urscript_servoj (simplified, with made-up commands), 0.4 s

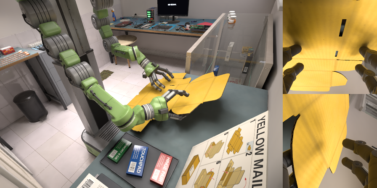R joints 13 37 5 41 109 -81 -100, 747 -114 122, 56 82 -12, -34 35 87, 43, tips 19 -30 146, 18 29 146, -18 29 146, -18 -29 147. L joints -20 -35 55 80 -6 -56 -48, 566 90 41, 81 -1 -58, 1 100 0, 96, tips 18 56 147, 18 -55 146, -18 -55 147, -18 55 147. Torso joints 732. Base. Camera 895 -583 544, -48 63 -61, 83 54 -10
right: servoj([0.2281, 0.6420, 0.0930, 0.7227, 1.8945, -1.4111, -1.7452])
right: rq_move(168)
right: set_thumb([0.019, -0.030, 0.146])
right: set_index([0.018, 0.029, 0.146])
right: set_middle([-0.018, 0.029, 0.146])
right: set_ring([-0.018, -0.029, 0.147])
left: servoj([-0.3561, -0.6158, 0.9521, 1.3951, -0.1115, -0.9839, -0.8457])
left: rq_move(61)
left: set_thumb([0.018, 0.056, 0.147])
left: set_index([0.018, -0.055, 0.146])
left: set_middle([-0.018, -0.055, 0.147])
left: set_ring([-0.018, 0.055, 0.147])
set_torso([0.732])
set_base([0.000, 0.000, 0.0000])

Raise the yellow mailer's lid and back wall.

right: servoj([0.2369, 0.6926, 0.0176, 0.6753, 2.0460, -1.4799, -2.0319])
right: rq_move(195)
right: set_thumb([0.019, -0.023, 0.145])
right: set_index([0.018, 0.018, 0.144])
right: set_middle([-0.018, 0.018, 0.144])
right: set_ring([-0.018, -0.018, 0.145])
left: servoj([-0.3564, -0.5882, 0.9086, 1.3523, -0.1446, -0.9331, -0.8371])
left: rq_move(62)
left: set_thumb([0.019, 0.056, 0.147])
left: set_index([0.018, -0.056, 0.146])
left: set_middle([-0.018, -0.056, 0.147])
left: set_ring([-0.018, 0.056, 0.147])
set_base([0.000, 0.000, -0.0001])
